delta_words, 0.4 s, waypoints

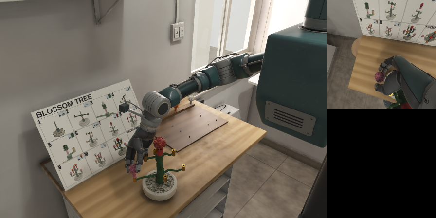R -92 577 608, -3 67 -74, -50 64 59, 40, tips 15 19 124, 24 75 126, 6 74 125, -10 40 63, -21 40 57. Camera 703, 0 50 87, 100 -1 0

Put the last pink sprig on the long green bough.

R up 6 away 6 open 4t500498500i500502500m500503500r500500503l500499502
